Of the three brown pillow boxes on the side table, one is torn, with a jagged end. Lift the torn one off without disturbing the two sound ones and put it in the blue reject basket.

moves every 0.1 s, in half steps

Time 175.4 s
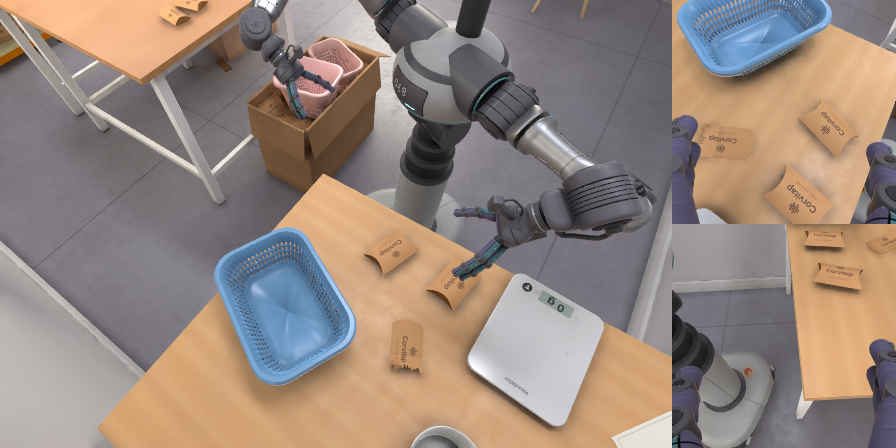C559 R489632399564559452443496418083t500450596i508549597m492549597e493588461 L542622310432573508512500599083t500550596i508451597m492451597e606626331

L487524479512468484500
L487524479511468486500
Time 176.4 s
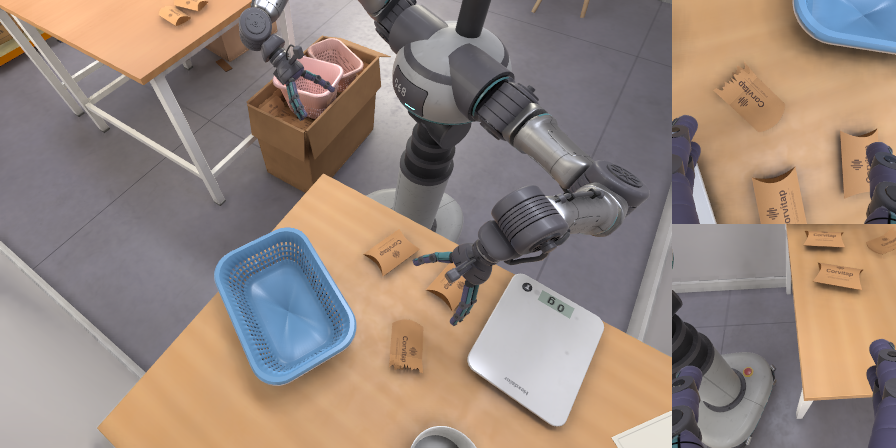C559 R489632399564559452443496418083t500450596i508549597m492549597e493588461 L536635299455589487451488586083t500550596i508451597m492451597e598621329

L490528482501464490500e479500494
L488528483501464490500t500498500i500502500m500502500
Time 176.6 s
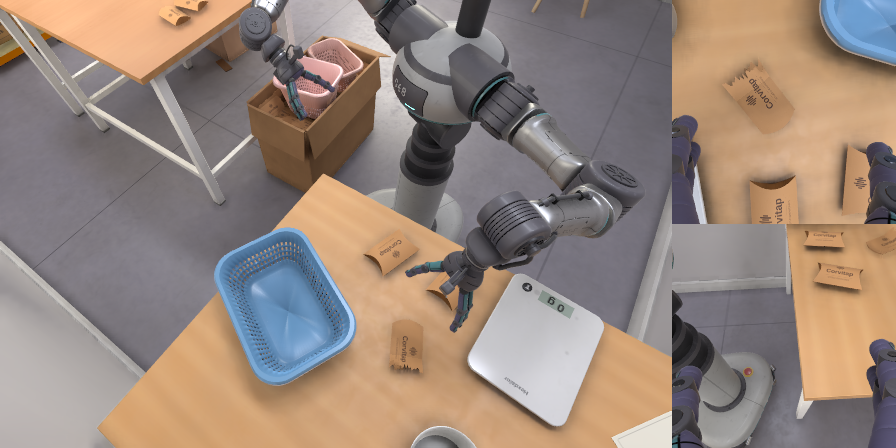C559 R489632399564559452443496418083t500450596i508549597m492549597e493588461 L534639297461590482439489579083t500550596i508451597m492451597e596621328

L488528483501464493500t500494502i500505502m500505502
L488528483501464493500t500499500i500501500m500501500
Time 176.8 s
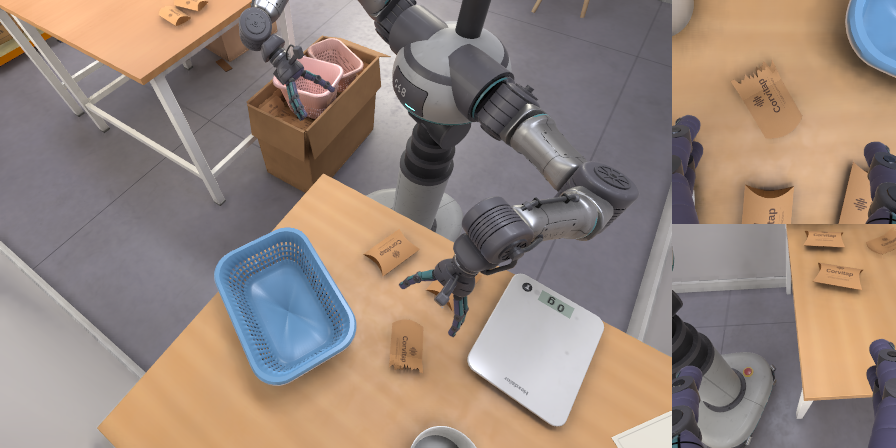C559 R489632399564559452443496418083t500450596i508549597m492549597e493588461 L533642295467592478429491570083t500549596i508452597m492452597e594621328

L491530483501462493500t500498500i500501500m500501500
L491530483498462493500t500489503i500509502m500509502
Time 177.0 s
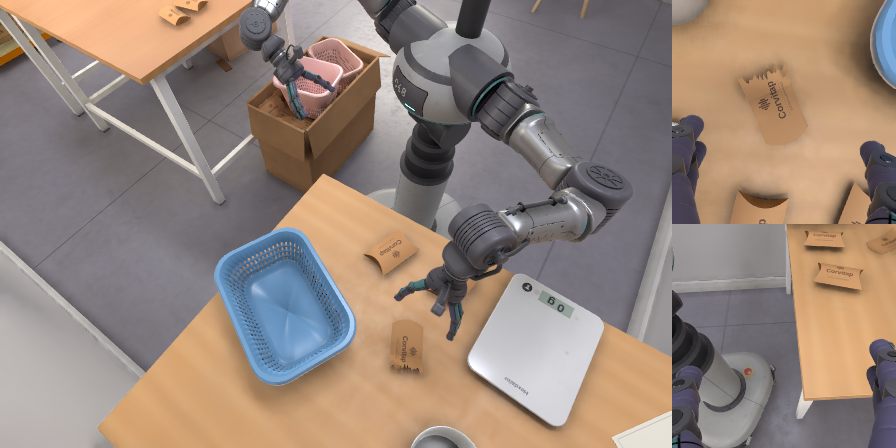C559 R489632399564559452443496418083t500450596i508549597m492549597e493588461 L532646293475593473417493556083t500547597i508453597m492453597e591620328

L490530485497464494500t500500499i500500499m500500499
L492534485496464496500t500499499i500502499m500502499
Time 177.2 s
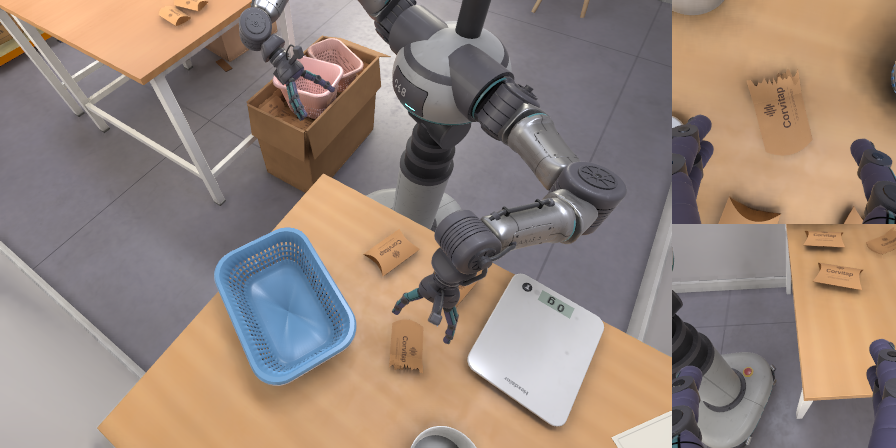C559 R489632399564559452443496418083t500450596i508549597m492549597e493588461 L531649291481593469410496544073t500541598i508458598m492458598e589620327

L491540483496462496500t500501498i500501499m500501499
L490546482496464496500t500495501i500504501m500504501
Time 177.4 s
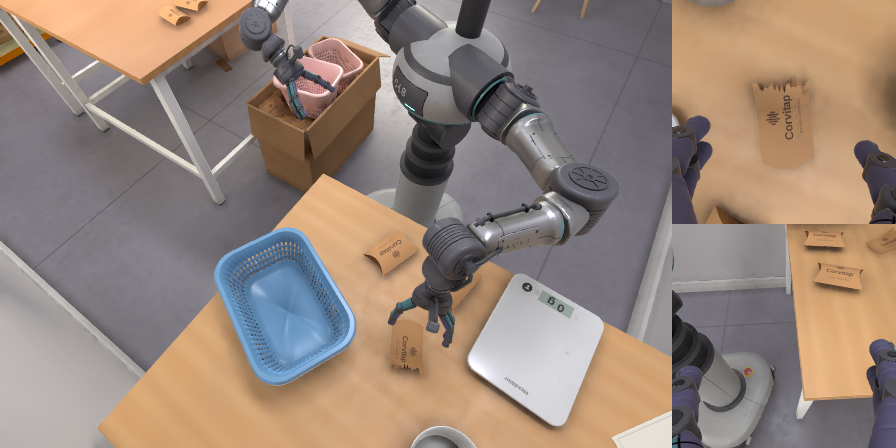C559 R489632399564559452443496418083t500450596i508549597m492549597e493588461 L530654289487593465405498530075t500543597i508457597m492457597e586620327

L491554480496474499500t500479501i500515502m500515502
L494558480496484499500t500500499i500500499m500500499
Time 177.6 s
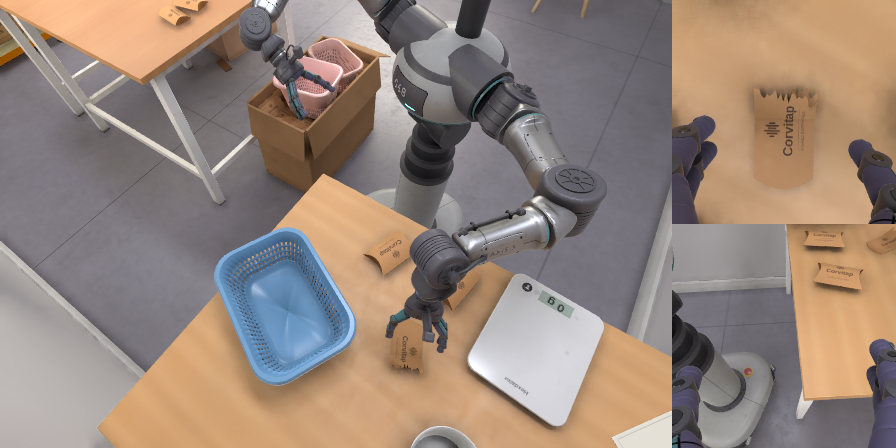C559 R489632399564559452443496418083t500450596i508549597m492549597e493588461 L529658287491592463402499522070t500541597i508459598m492459598e583621327

R501500501 L495548487499492499500t500492500i500506500m500506500
L498530493t500510498i500493498m500493498
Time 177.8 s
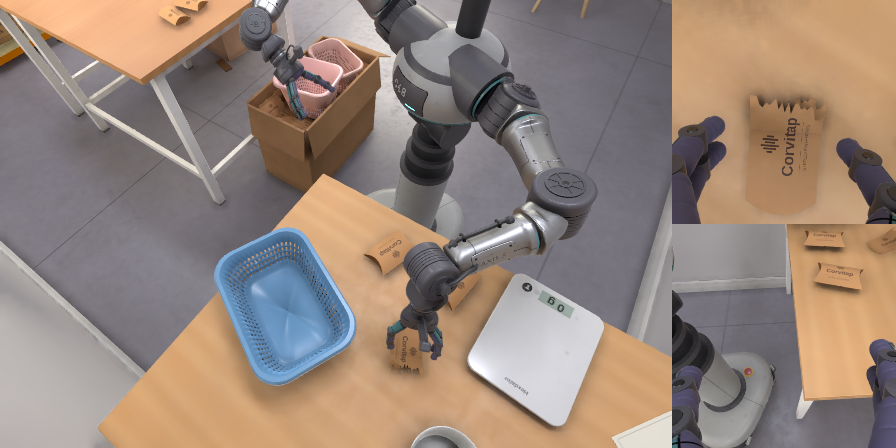C559 R489632399564559452443496418083t500450596i508549597m492549597e493588461 L528665285494592461401500517061t500535597i508463598m492463598e581622326

L500514497
Li500495499m500495499
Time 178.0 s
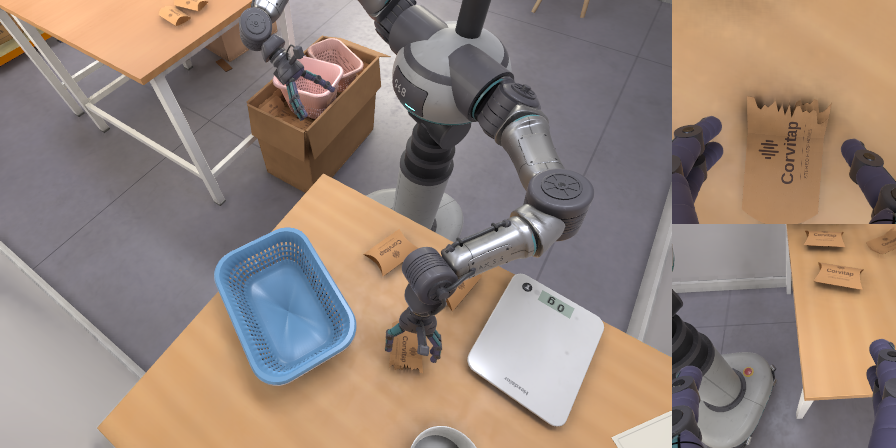C559 R489632399564559452443496418083t500450596i508549597m492549597e493588461 L528667284494592461401500517066t500539597i508461597m492461597e580622326

hold
hold
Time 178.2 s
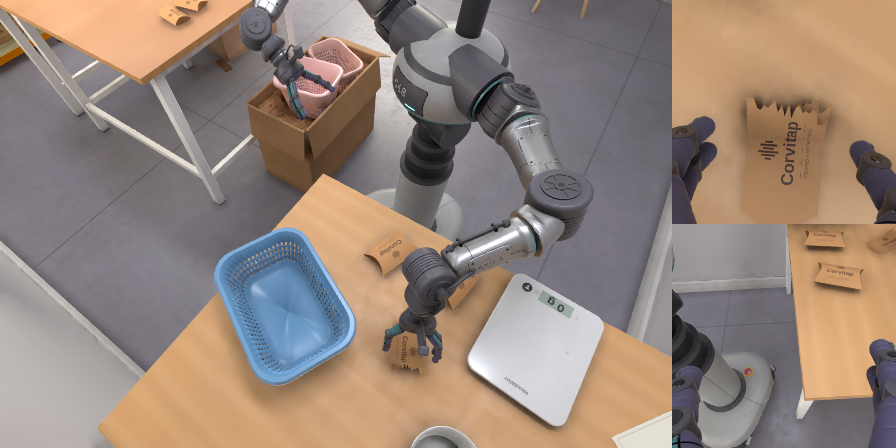C559 R489632399564559452443496418083t500450596i508549597m492549597e493588461 L528667284494592461401500517071t500541596i508459597m492459597e580622326

hold
hold
L500502497
